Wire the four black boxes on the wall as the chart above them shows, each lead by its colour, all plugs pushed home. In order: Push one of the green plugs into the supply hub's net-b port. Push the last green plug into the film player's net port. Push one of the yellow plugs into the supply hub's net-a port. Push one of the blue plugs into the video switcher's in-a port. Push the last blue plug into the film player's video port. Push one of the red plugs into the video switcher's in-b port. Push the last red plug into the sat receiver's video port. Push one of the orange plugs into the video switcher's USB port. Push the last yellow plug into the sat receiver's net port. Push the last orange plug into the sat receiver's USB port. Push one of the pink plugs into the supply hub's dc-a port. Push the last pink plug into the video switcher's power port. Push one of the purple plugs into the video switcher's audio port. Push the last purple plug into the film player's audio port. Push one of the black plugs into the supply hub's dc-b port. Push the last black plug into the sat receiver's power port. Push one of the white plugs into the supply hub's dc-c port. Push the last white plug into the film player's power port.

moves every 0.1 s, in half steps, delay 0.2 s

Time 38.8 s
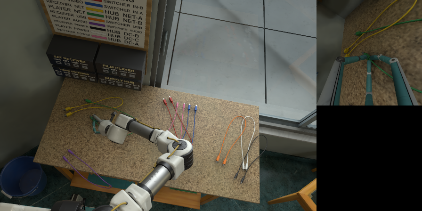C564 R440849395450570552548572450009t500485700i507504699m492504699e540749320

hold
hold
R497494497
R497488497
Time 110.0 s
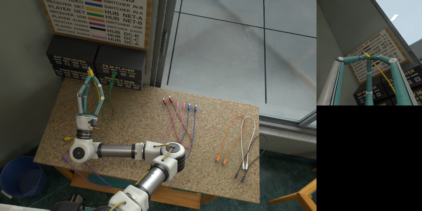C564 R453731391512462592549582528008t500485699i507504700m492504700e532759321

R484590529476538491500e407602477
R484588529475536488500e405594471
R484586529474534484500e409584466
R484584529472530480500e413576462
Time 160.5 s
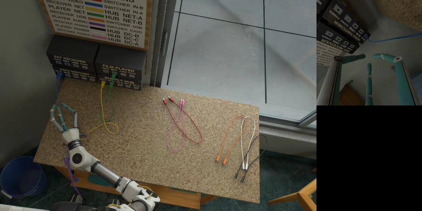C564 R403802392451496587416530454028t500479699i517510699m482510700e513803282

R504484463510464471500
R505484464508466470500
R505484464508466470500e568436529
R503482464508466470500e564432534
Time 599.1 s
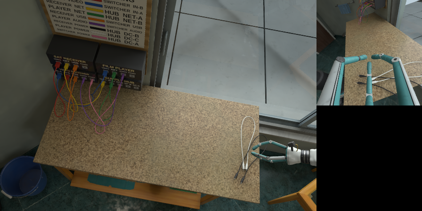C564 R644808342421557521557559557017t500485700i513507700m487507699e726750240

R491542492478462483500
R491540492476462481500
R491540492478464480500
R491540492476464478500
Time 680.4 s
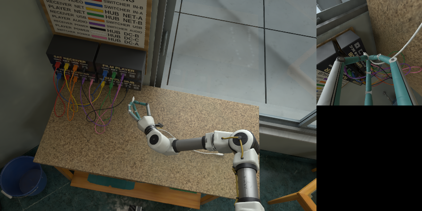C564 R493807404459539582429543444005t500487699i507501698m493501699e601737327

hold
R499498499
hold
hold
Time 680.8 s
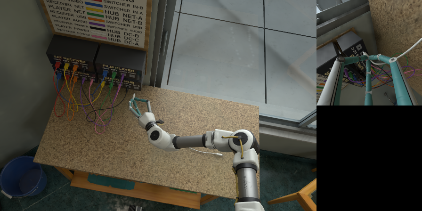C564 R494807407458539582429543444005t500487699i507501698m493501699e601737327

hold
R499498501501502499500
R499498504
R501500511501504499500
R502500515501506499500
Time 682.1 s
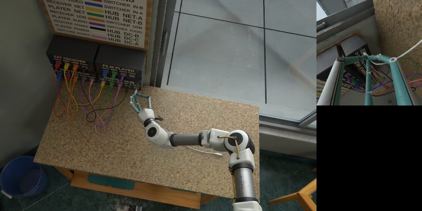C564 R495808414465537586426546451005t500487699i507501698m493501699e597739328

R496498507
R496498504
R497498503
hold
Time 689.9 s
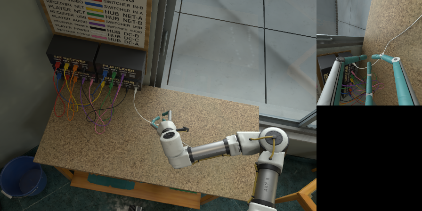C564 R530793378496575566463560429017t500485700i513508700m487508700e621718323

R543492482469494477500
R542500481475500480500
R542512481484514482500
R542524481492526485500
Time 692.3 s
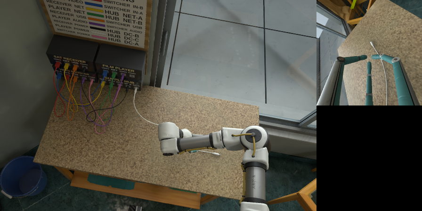C564 R583825357569572505429569487017t500485700i513508700m487508700e608727327

R536546487505534491500
R528548490505526494500
R517546491504516496500
R507538495503510497500
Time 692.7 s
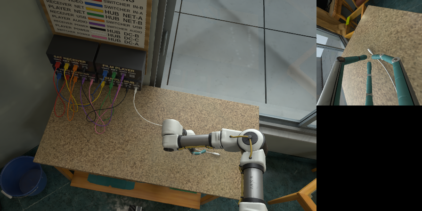C564 R591833354572568490432573507017t500485700i513508700m487508700e608734326

R500522497
hold
hold
hold
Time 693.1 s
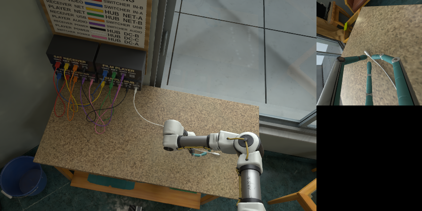C564 R593840353573567485434574513017t500485700i513508700m487508700e606740326

hold
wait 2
R507500498
R515506498
R528512499
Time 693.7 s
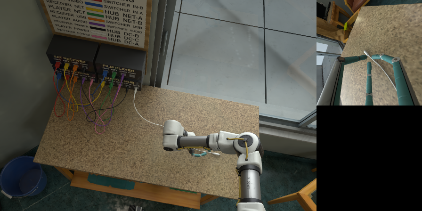C564 R593841353573567485434574513017t500485700i513508700m487508700e606740326

R537516498
R541518499
R540520498500502500500e521502492
R531522499
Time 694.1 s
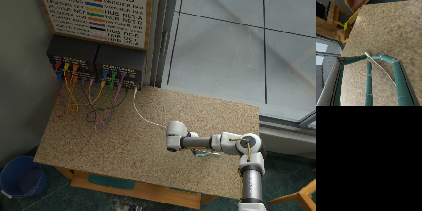C564 R599843353573567485434574513017t500485700i513508700m487508700e609741325

R521522498
R511522497
R508518497
R503514497
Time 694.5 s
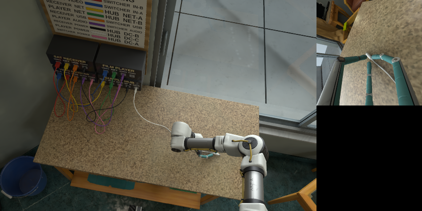C564 R604847353573567485435574514017t500485700i513508700m487508700e612742324

R501510499
hold
hold
Rm500502500
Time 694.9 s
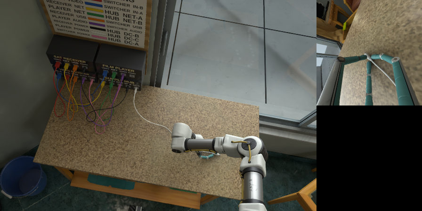C564 R605850353573567485435574514016t500485700i513506699m487506699e612744323

Rm500503500
R500502497i499503500
Rt500501500i486494497m513494497
Ri481493495m518492496
Rm516493496
Ri486497496m513497496
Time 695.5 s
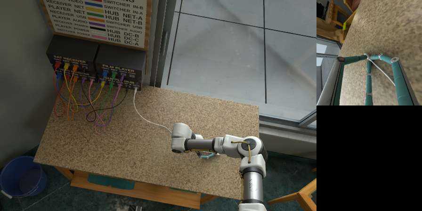C564 R605851353573567485434574514008t500486700i508503699m492503698e612744323

Ri487499496m513499496
hold
hold
hold
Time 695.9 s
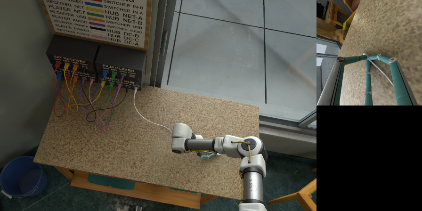C564 R605851353573567485434574514006t500486700i507501699m493501699e612745323

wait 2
R499494499
R496488499
R494476500
R492464500
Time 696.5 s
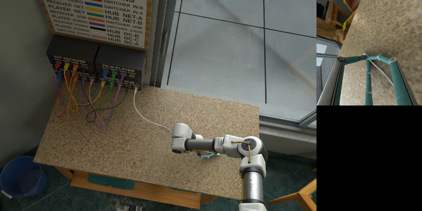C564 R605851353573567485434574514006t500486700i507501699m493501699e612744323

R487452502
R486448501
R486452501
R489462501
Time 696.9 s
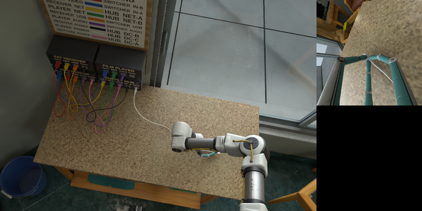C564 R604845354573567485434574514006t500486700i507501699m493501699e613741324

R493476499
hold
hold
hold
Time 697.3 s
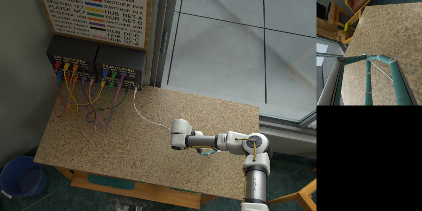C564 R602839354573567485434574514006t500486700i507501699m493501699e614738324

R486488501500494503500
R470474503500488506500e499476504
R451456507503478511500e503460506
R435442509503472514500
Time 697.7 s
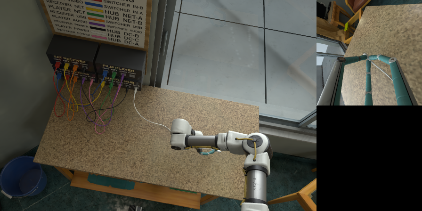C564 R601838354572568486434574513006t500486700i507501699m493501699e614737324

R424432512505466518500
R420428514504462520500
R419426515507460520500
R416424515507460520500
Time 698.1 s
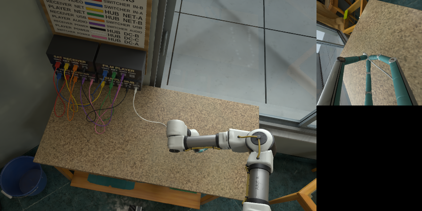C564 R590828357567574500426567502006t500486700i507501699m493501699e614730325

R416424515508460518500e503444500
R416422515508460518500
R414422517509460517500
R414424517509460517500
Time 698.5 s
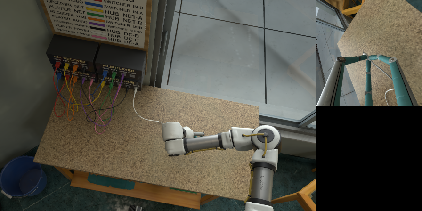C564 R575816361555581519420558485006t500486700i507501699m493501699e615720325

R414424517511460515500
R414424517513462515500
R412424517515462516500
R410428518516462515500
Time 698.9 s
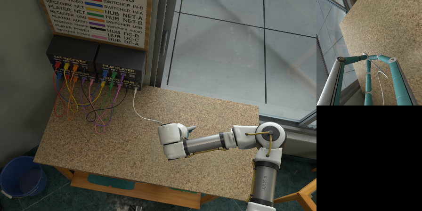C564 R559803365540584535420551468006t500486700i507501699m493501699e615712325

R403438523518460513500e490470499
R399452527519460512500
R392466532522462512500
R388474536523464513500
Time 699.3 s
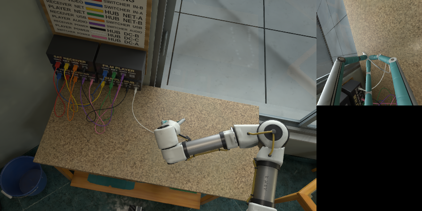C564 R542791370522583551425548455006t500486700i507501699m493501699e613706325

R386480537525466512500
R384482538526466510500
R383484540529468510500
R383484540529468510500e454520512
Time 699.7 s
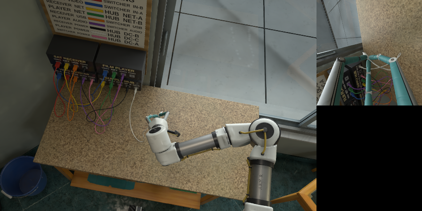C564 R521786377504576565432550446006t500486700i507501699m493501699e607706327

R386486539530470508500e450520511
R389484542531474507500e442522510
R402488546527478506500
R420488552523482505500
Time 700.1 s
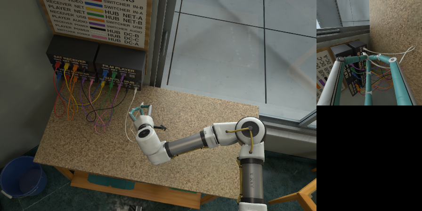C564 R499783385487564576440556443006t500486700i507501699m493501699e597709329

R453492563516488504500
R481494569510492504500
R502496575506496503500
R510498572e506502500
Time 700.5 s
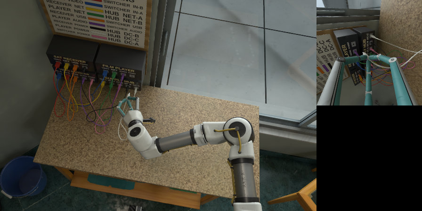C564 R486781395479553582444562445006t500486700i507501699m493502699e588713330

R510498560e503502500
R506498544
R503498524
hold
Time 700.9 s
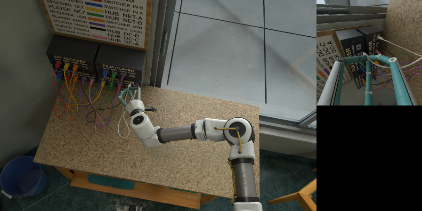C564 R487780408477552582444562445006t500486700i507501699m493502699e589714330

hold
hold
hold
hold
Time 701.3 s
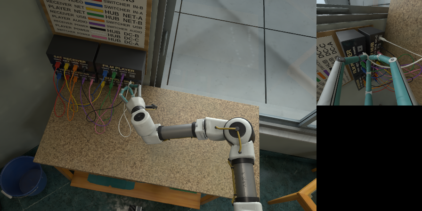C564 R488780410477552582444562445006t500486700i507501699m493502699e589715330

hold
hold
R499498501
R502498507497498500500
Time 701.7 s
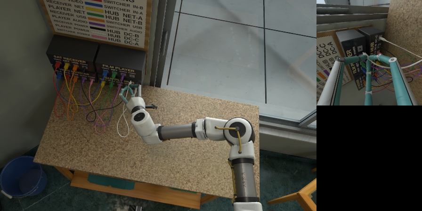C564 R488780410477552582444562445006t500486700i507501699m493502699e589715330

R505496513
R508494518494498500500
R508494521494498500500
R507492522494498500500
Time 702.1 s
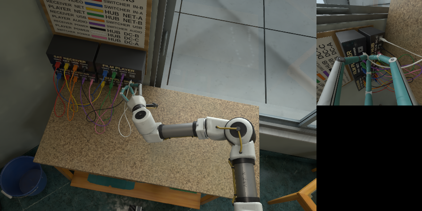C564 R489780412476553582444561444006t500486700i507501699m493502699e590714330

R504496520496496502500
R502496515496498502500
R499498510
R496500507
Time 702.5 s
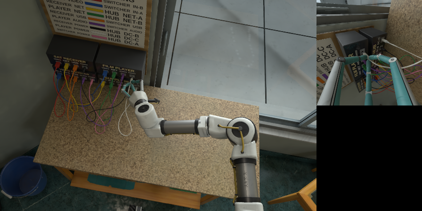C564 R490780416475555579445559441006t500486700i507501699m493502699e591713330

R495500506
R495500506
R496498504
R497498503
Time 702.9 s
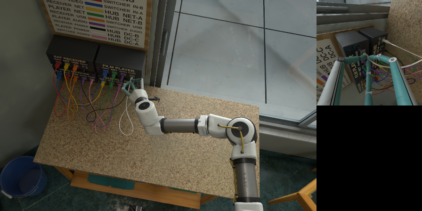C564 R490780417474556579445558440005t500486700i506501699m494502699e591713330

hold
hold
hold
hold
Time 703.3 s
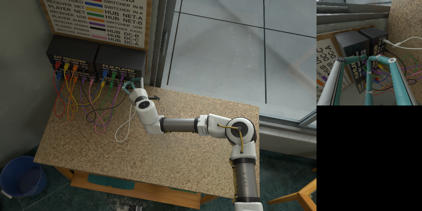C564 R490780418474556579445558441002t500486700i504501698m496502698e590714330

hold
hold
R497498492i508506502m492505501
R495498485t500499499i509507501m491506501
R493498472t500499500
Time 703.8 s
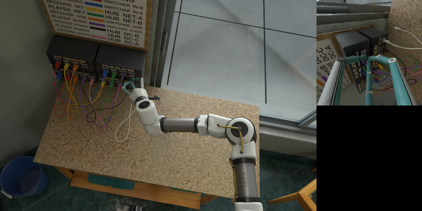C564 R490780418474556579445558441002t500486700i504501698m496502698e590714330

R494498462
R502498448501498496500
R511496434501496490500
R526496418502492486500
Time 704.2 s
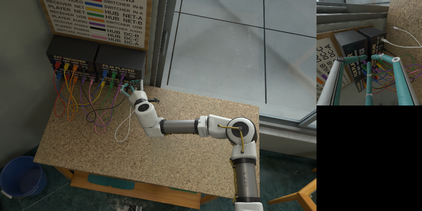C564 R489780414474556579445558440017t500485700i513507699m487508699e591714330

R537498406501490482500e541462491
R546504402500488479500e542462490
R549510404502486474500e538460488
R547532421501484472500
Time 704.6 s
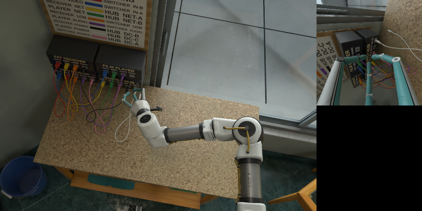C564 R493780401475557578451563439017t500485700i513508699m487508699e597710329

R545556441501484469500
R545580465501482466500
R543594480503482464500
R542606490503480464500e510560504
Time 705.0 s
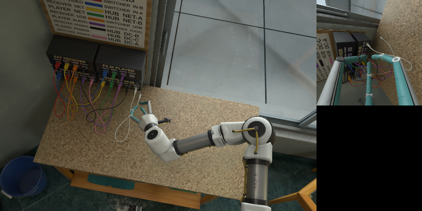C564 R503785387477560577468570436017t500485700i513508699m487508699e602705328

R539608492503480464500e526596502
R540608498503480464500e532616497
R536602503503482467500e529614492
R523590516502486474500e518600489
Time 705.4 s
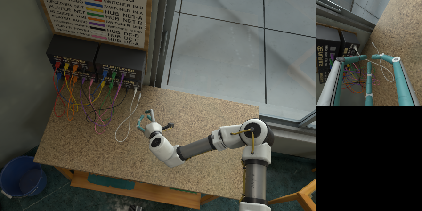C564 R511803385481562576491576435017t500485700i513508699m487508699e604714328

R508580529502490483500e508590488
R495566547e497582489
R489560557501498496500e483568492
R483552563e473548497
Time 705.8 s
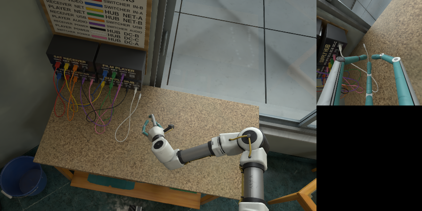C564 R516820387485564575510577436017t500485700i513508699m487508699e607732327

R482552565
R480550566
R480548566
R479544562
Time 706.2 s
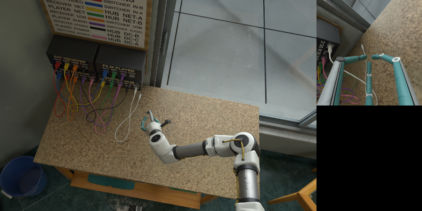C564 R514831398486564575512576437017t500485700i513508699m487508699e603742326

R477538558
R475532551
R474524547e456534492
R474520541e460542488
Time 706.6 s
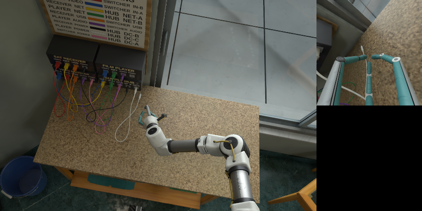C564 R510839410486564575512577437017t500485700i513508699m487508699e594748326

R476516538e461538486
R479512529
R483508522
R489502512
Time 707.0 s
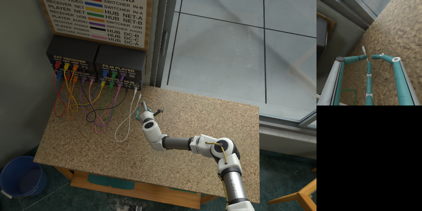C564 R506844418486565575512576437017t500485700i513508699m487508699e587754324

hold
hold
R499498499
hold
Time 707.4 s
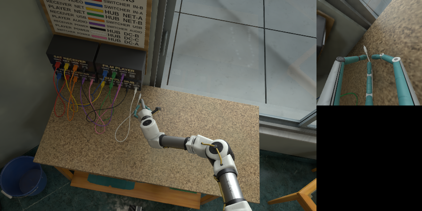C564 R504845421486564575512577437017t500485700i513508699m487508699e583756323

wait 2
R496500504
R494502513
R491504522
R489504530
R487504535e460520491
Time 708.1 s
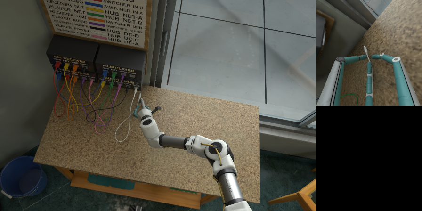C564 R503845422485564575512577437017t500485700i513508699m487508699e582757323

R488504537e457530485
R490508534
R491512527
R494512519
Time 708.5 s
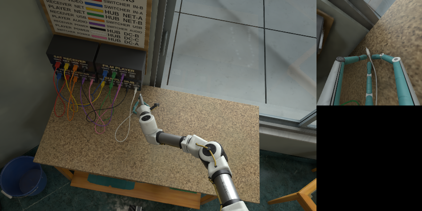C564 R502846428486564575512577437017t500485700i513508699m487508699e576759321

R496514510
R497512506
R499510501
hold
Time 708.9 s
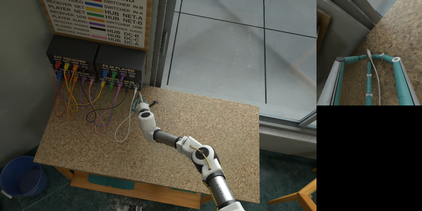C564 R500849432485564575512577437017t500485700i513508699m487508699e569763319

Ri500501501m500501501
Rm500502501
Ri500502501
Rm500503501
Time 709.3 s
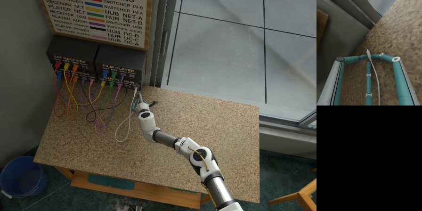C564 R500850433485564575512577437016t500485700i513506699m487506699e568764318

Ri487494497m513494497
Ri482492495m518492495
hold
Ri488498497m513498496
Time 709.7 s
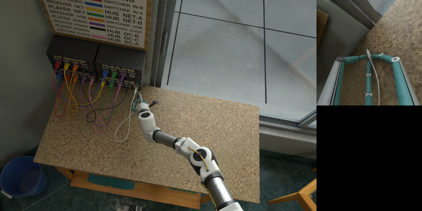C564 R501850433485564575512577437012t500485700i510505699m490505699e568764318

R499496499i488500497m512501497
hold
Rm513499496
Ri488497496
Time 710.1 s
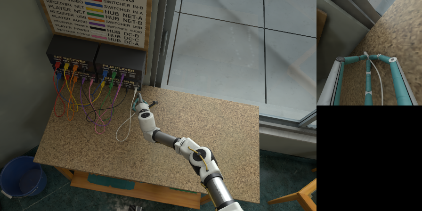C564 R500851433485564575512577437006t500485700i507501699m493501699e567764318

hold
hold
R498496496
R500494494
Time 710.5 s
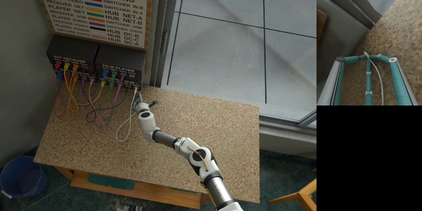C564 R500851433486564575512577437007t500485700i507502699m493502699e567764318

R502490489
R503488481
R506486470
R511486461
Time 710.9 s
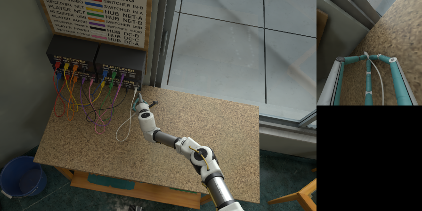C564 R501850432486564575512577437006t500485700i507502699m493502699e569764318

R512484457
R511486458
R508488464
R506492473
